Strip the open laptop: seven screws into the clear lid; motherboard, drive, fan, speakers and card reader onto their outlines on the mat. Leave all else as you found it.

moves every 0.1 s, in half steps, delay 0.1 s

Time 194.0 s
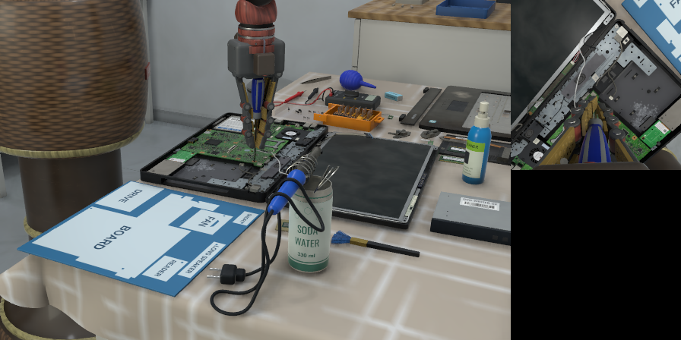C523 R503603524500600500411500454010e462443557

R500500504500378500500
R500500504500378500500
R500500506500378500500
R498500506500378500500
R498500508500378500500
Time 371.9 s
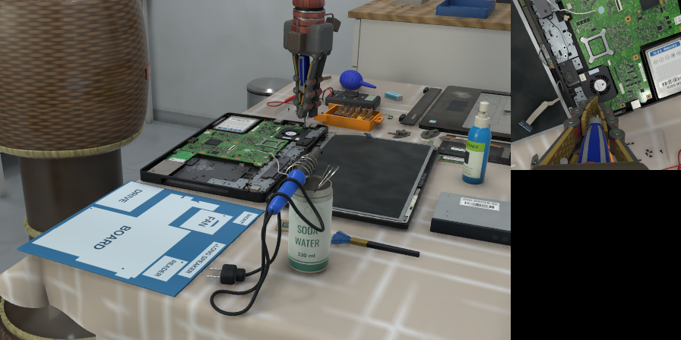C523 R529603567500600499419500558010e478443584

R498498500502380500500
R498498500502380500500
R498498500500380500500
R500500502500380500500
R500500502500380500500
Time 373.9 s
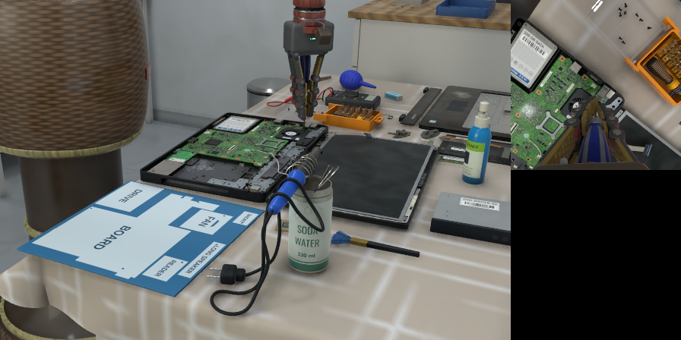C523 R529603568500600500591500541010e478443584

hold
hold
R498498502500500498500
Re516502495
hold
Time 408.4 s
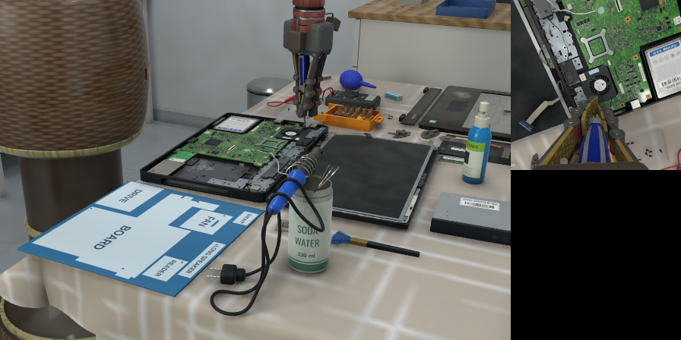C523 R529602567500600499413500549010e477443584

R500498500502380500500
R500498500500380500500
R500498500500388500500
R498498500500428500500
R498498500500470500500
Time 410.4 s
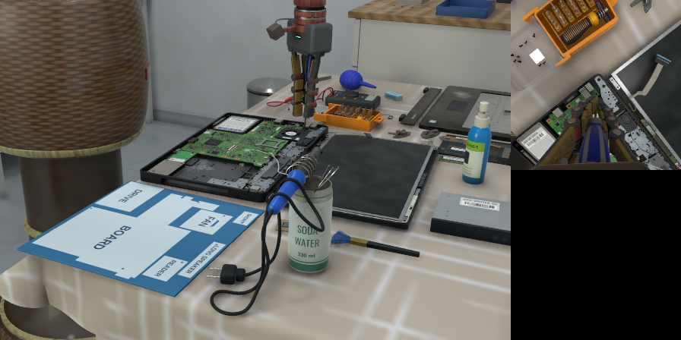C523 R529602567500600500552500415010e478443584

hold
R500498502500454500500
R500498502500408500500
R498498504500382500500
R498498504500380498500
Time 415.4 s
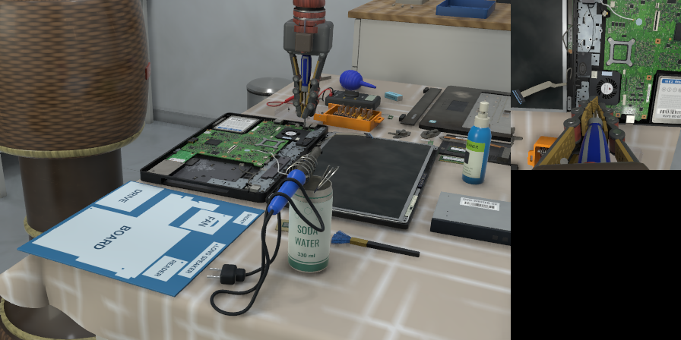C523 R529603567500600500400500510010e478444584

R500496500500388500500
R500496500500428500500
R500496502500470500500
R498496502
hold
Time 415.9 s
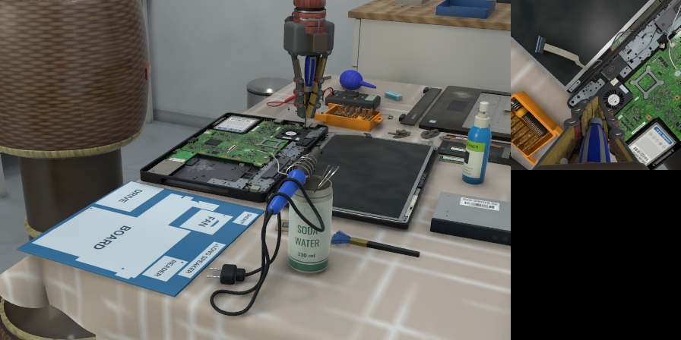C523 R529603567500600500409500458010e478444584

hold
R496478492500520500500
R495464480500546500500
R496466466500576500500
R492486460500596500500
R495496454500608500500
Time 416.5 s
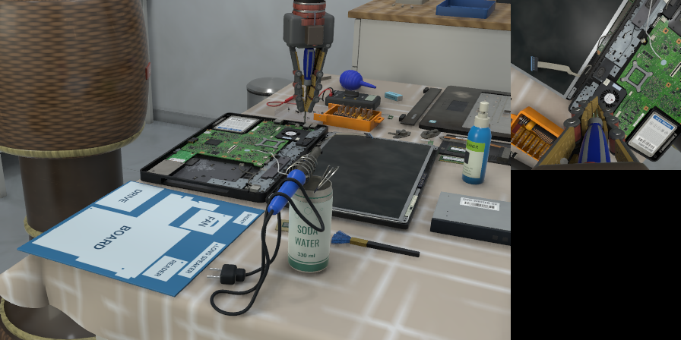C523 R528598562500600500400500494010e475441581

R495498454500610500500
R493496454500610500500
R491498453498610500500
R492496456498606500500
R494498460498600500500
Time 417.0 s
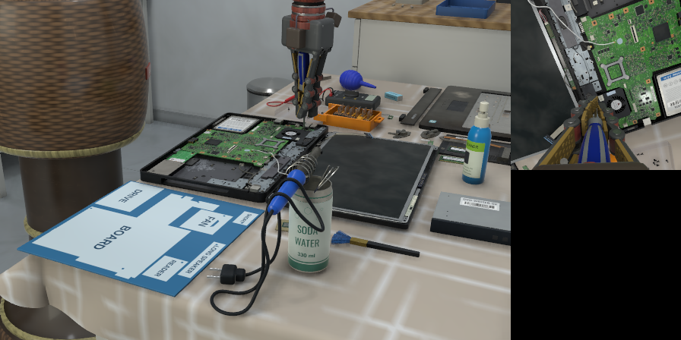C523 R527598550500600500438500579010e473442574

R496504470498576500500
R495510482500550500500
R496508492500524500500
hold
hold
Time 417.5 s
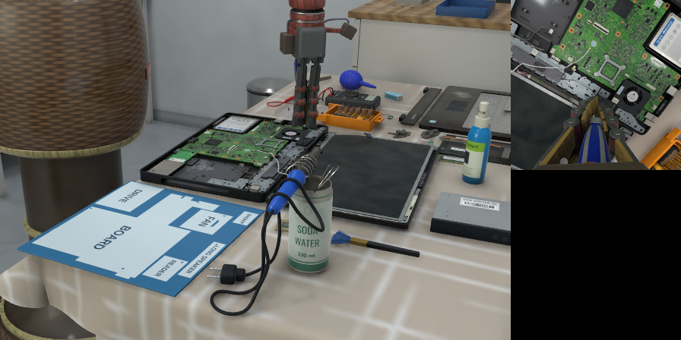C523 R526600544500600500482500598010e473444571

hold
hold
R498500502
R498502502
R498502502
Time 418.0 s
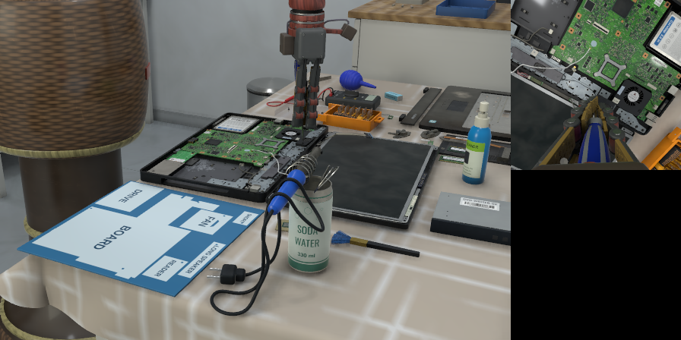C523 R526600544500600500482500598010e473444571

R498500502
R498500502
R498500502
Re520500497
hold
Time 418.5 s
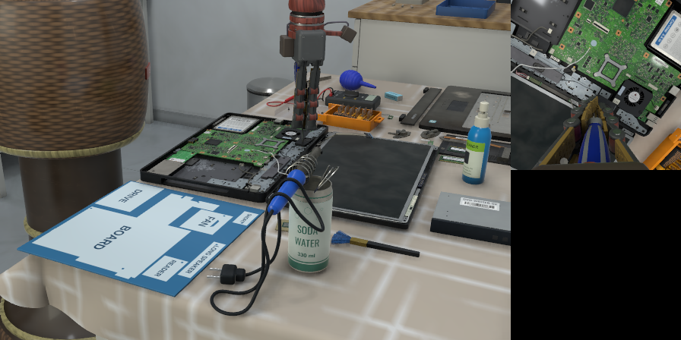C523 R526601544500600500482500598010e474445570

hold
hold
R496498502500454500500
R496498502500406500500
R496498502500382500500
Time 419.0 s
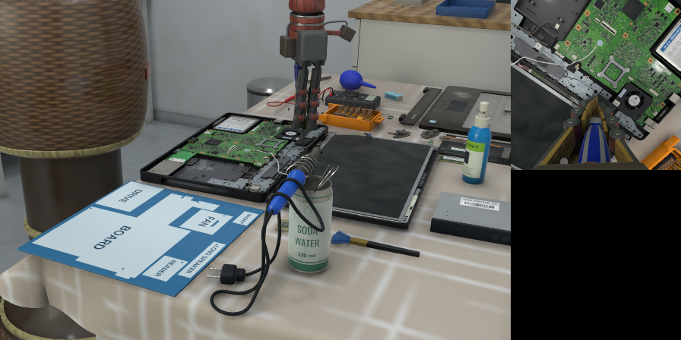C523 R526601544500600500463500593010e475444570

R496498502500380500500
R498498502500380500500
R498498500500380500500
R498498500500380500500
R498498500500388500500
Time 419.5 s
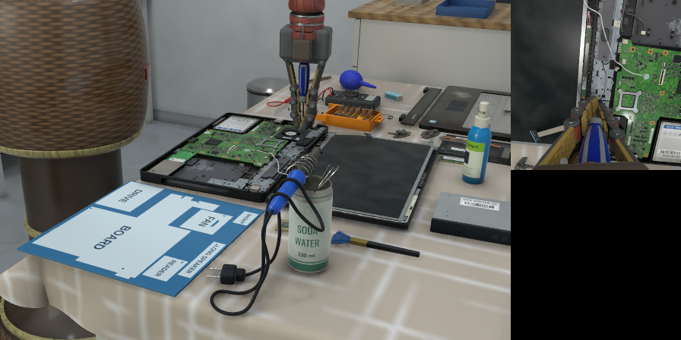C523 R526601544500600500401500515010e474444570

R498498502500428500500
R500498502500470500500
hold
hold
hold
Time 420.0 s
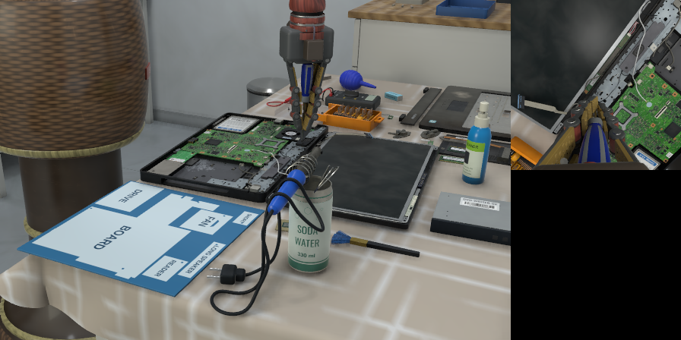C523 R526601543500600500404500472010e475444570

hold
hold
R500498502500454500500
R500498502500408500500
R502498502500382500500
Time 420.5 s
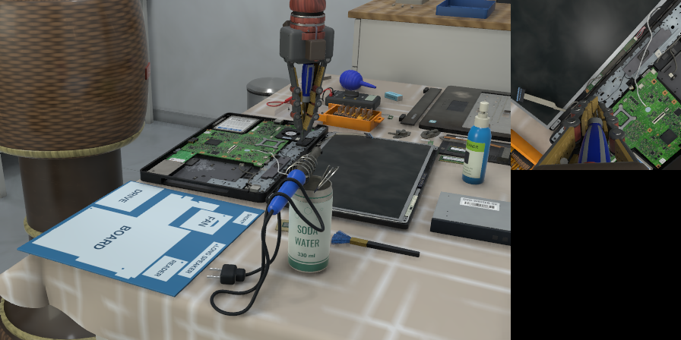C523 R526601543500600500412500453010e475445570

R500498502500380498500
R500498502500380498500
R500498502500380498500
R500498502500380500500
R500498502500388500500
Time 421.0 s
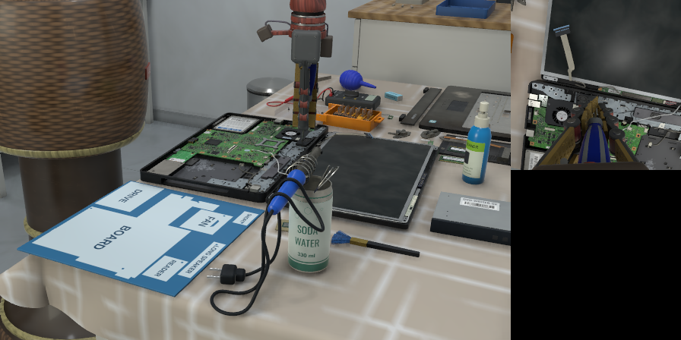C523 R526601544500600500506500400010e475445570

R500498502500428500500
R500498502500470498500
hold
hold
hold
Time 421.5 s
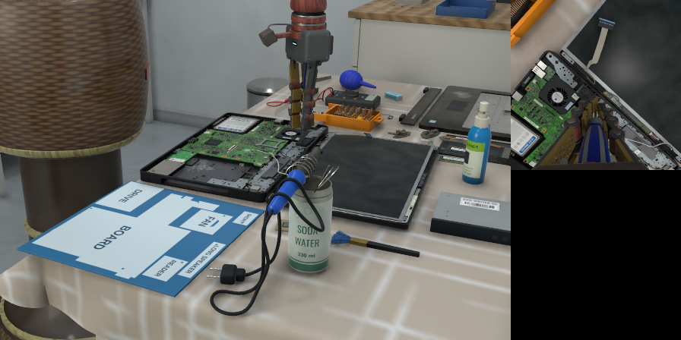C523 R526601544500600500538500408010e475445570

hold
hold
R500498502500454500500
R498498504500408500500
R498498504500382498500
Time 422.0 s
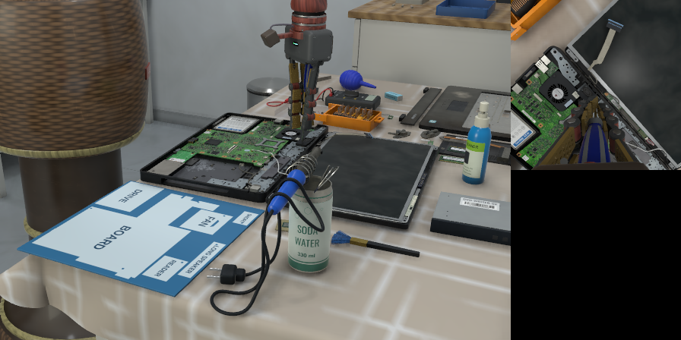C523 R526601544499600500556501417010e475445570

R498498504500380498500
R498498502500380498500
R498498502500382500500
R496498502500382500500
R496498502500388500500
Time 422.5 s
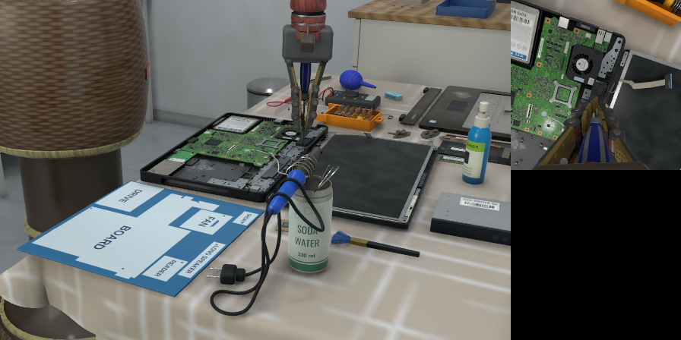C523 R526601544500600500599500516010e475445570

R496498502500426500500
R498498502500468500500
R498498502
hold
hold
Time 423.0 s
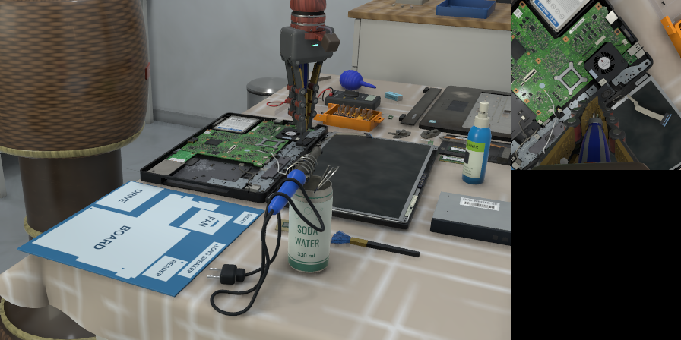C523 R526601544500600500588500548010e475444571

R498496502
R498494502500508500500
R500494502500548500500
R500494502500590498500
R500494500498614498500
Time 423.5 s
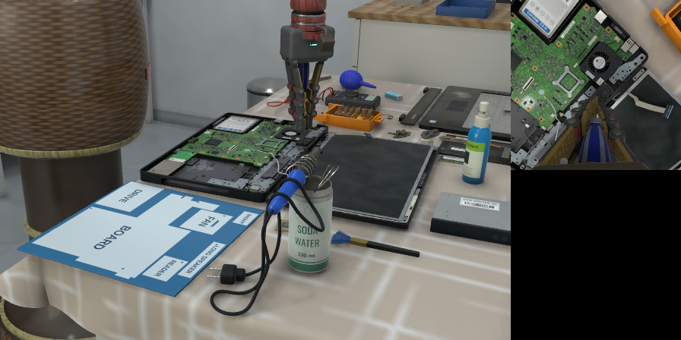C523 R526601544500600500596500528010e475444571

R498496500498618500500
R500496500500620500500
R500496502500620500500
R500496500500620500500
R498496500500620500500
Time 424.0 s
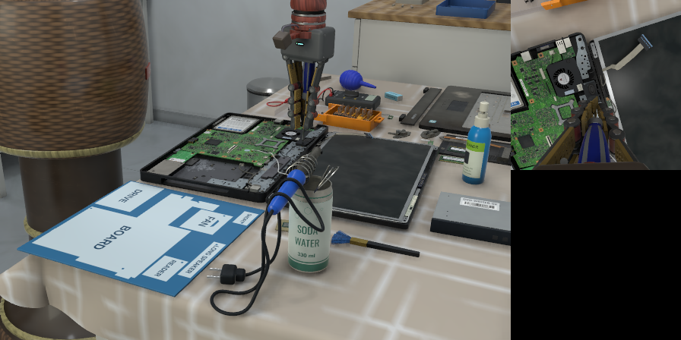C523 R527601544500600500566500425010e475444571

R498496500500620500500
R498496500500620500500
R498496500500620500500
R498496500500620500500
R498496502500618500500
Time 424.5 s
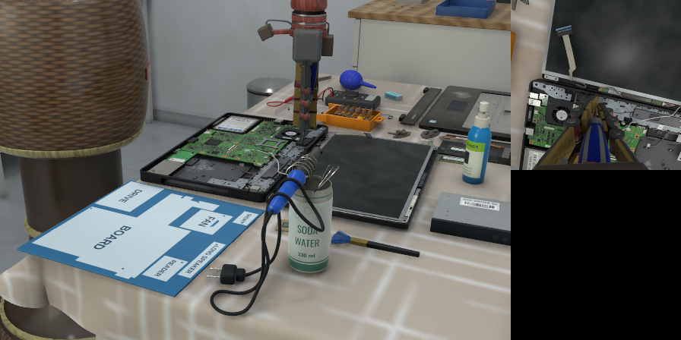C523 R526601544500600500477500403010e474444570

R496496502498618500500
R496496502498620500500
R496496502500620500500
R496496500500620500500
R496496500500620500500
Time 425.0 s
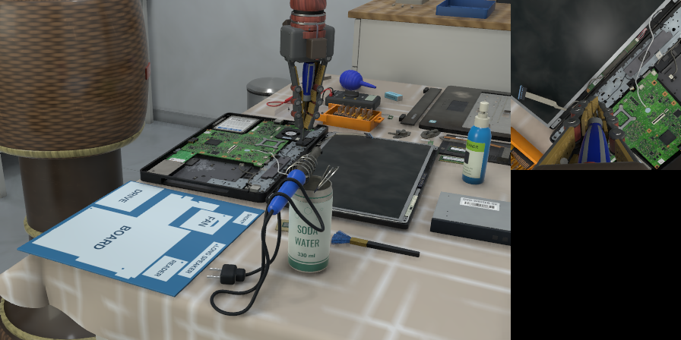C523 R526601544500600500405500470010e474444570

R498496502498620500500
R498496504498620500500
R498496504498620500500
R498496504500620498500
R498498502500620498500
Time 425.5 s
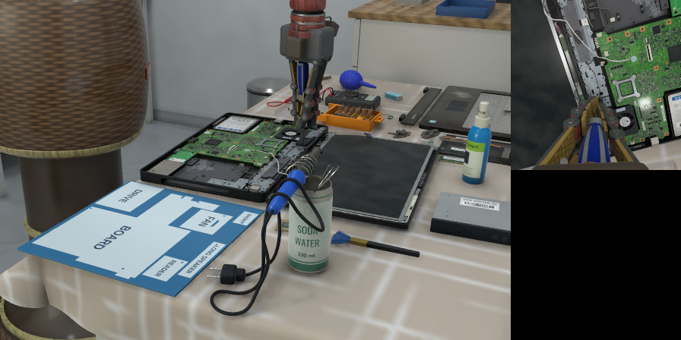C523 R526601544500600500427500568010e474444570

R498498502500612500500
R498498502500574500500
R498498502
hold
R498500502500492500500
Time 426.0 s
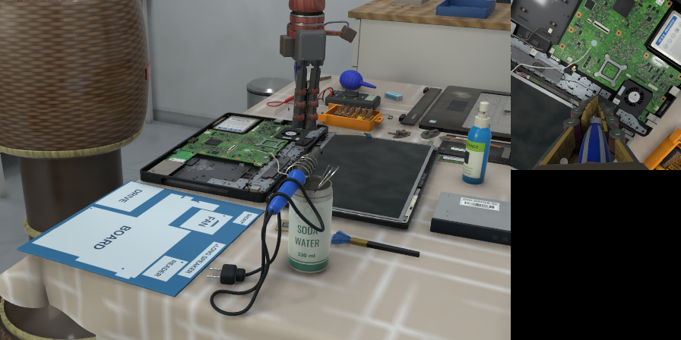C523 R526601544500600500482500598010e474444570

R498500502500454500500
R498498502500410500500
R498498502500386500500
R498498500500380500500
R498498500500380500500
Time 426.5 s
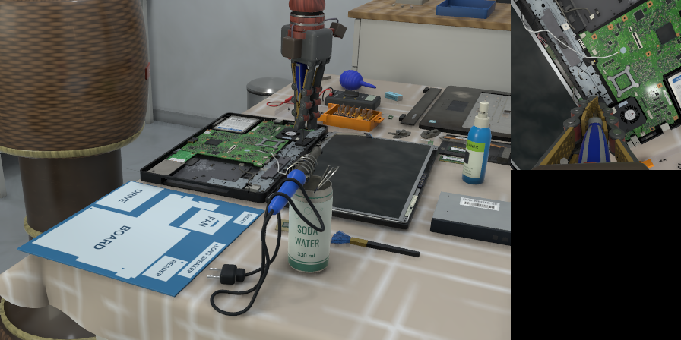C523 R526601544500600500422500562010e474445570

R498498500500380500500
R498498502500380500500
R498498502500388500500
R498498502500426500500
hold
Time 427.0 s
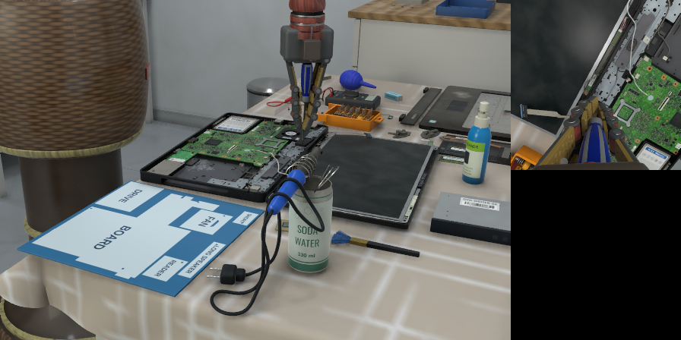C523 R526601543500600500403500477010e474445570

hold
hold
R500498502500454500500
R500498500500408500500
R500498502500382500500
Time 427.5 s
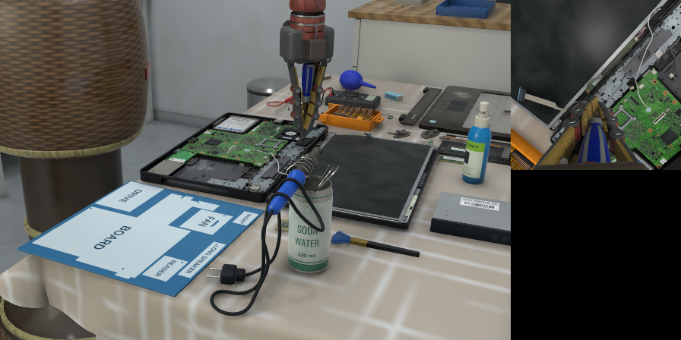C523 R526601543500600500417500445010e474445570

R500498502500380500500
R500498502500380500500
R500498502500380500500
R500498502500380500500
R498498502500388498500
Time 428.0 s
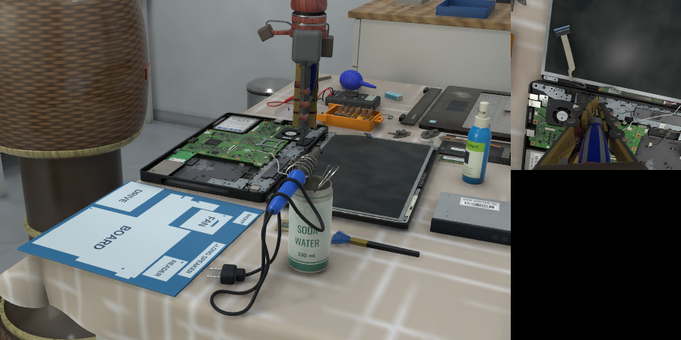C523 R526601544500600500506500400010e475445570

R498498502500426498500
hold
hold
R500498500498500500500
hold
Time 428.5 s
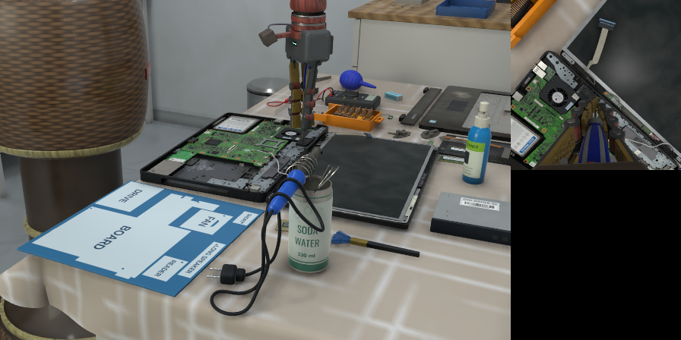C523 R526601544500600500538500408010e474445570

hold
hold
hold
hold
R500498502500456500500
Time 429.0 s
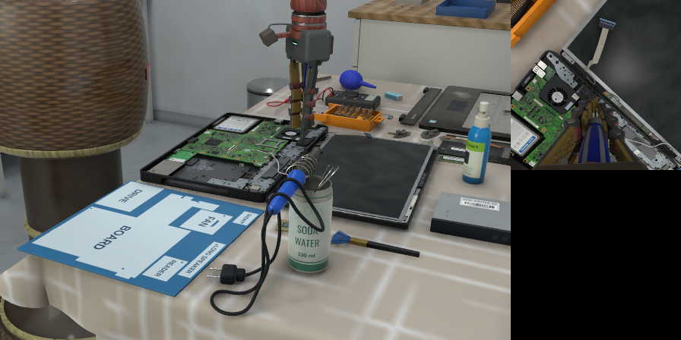C523 R526601544500600500539500408010e474445570

R498498502500408500500
R498498502500382498500
R498498502500380498500
R498498502500380500500
R498498502500380500500
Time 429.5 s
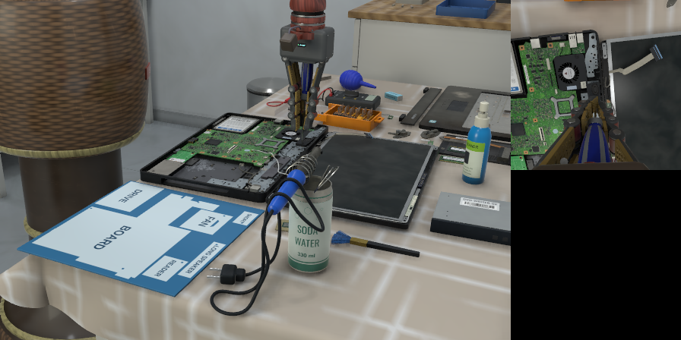C523 R526601544500600500594500465010e474445570

R498498502500380500500
R498498502500388498500
R498498502500428498500
R500498502500470498500
R500498502
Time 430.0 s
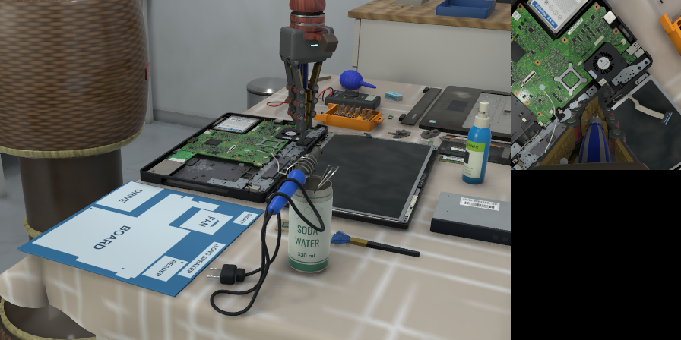C523 R526601544500600500588500547010e474445571

hold
hold
R500496502
R502494502500510500500
R502492502500548500500
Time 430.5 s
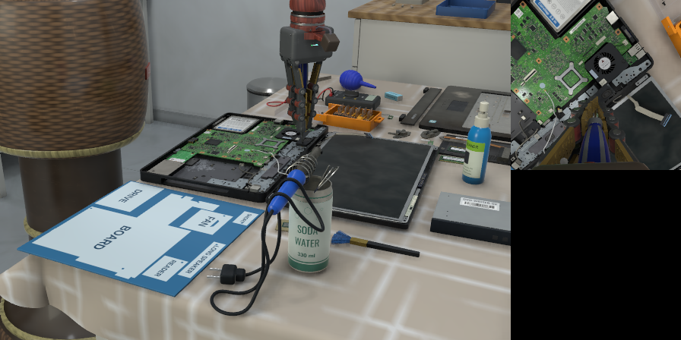C523 R526601544500600500588500548010e474445571

R502494502500590500500
R500494500498614498500
R500496500498620500500
R498496500500620500500
R500496500500620500500
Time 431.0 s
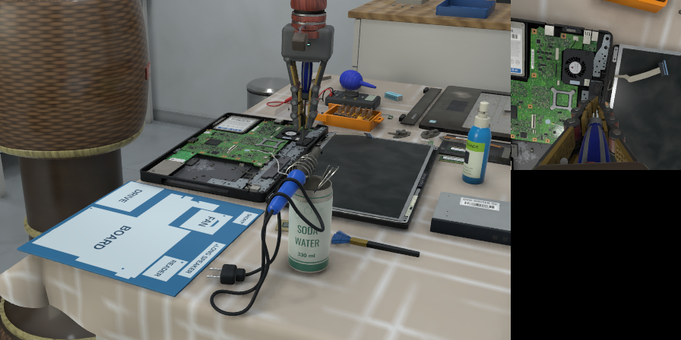C523 R527601544500600500591500458010e474445571

R500496500500620500500
R500496500500620500500
R498496500500618500500
R496496500498618500500
R496496500498620500500
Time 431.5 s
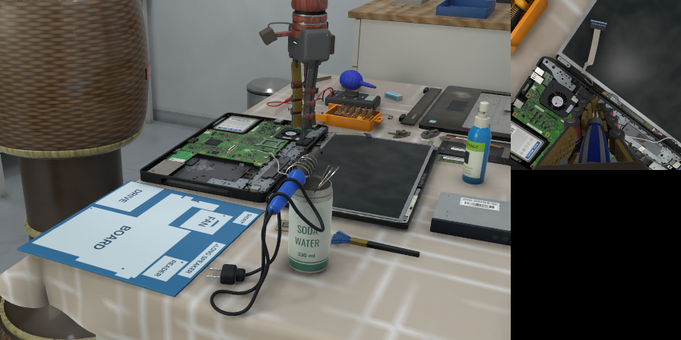C523 R527601544500600500520500402010e474445570

R498496500500620500500
R498496500500620500500
R496496500500620500500
R496496502500620500500
R496496502500620500500
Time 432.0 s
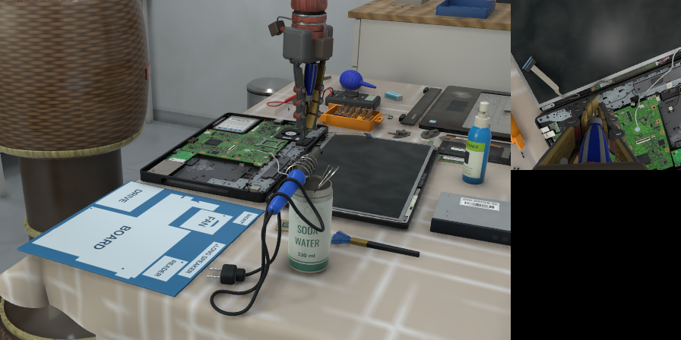C523 R526601543500600500425500434010e474445570

R496496502498620500500
R496496502498620500500
R498496504498620500500
R498496504500620500500
R498496502500620500500
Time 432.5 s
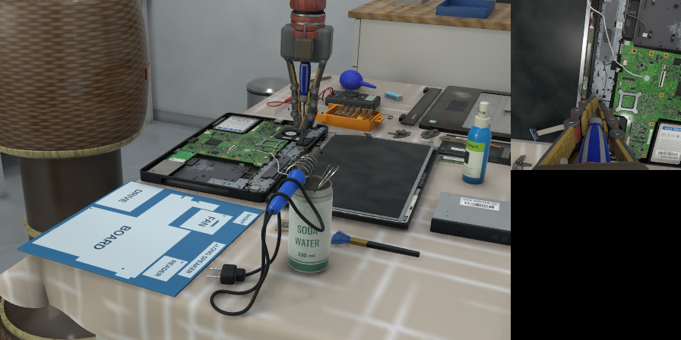C523 R526601544500600500405500532010e474445570

R498496502500620498500
R498496504498620500500
R498498504498612500500
R498498504500572500500
R498500502500530500500
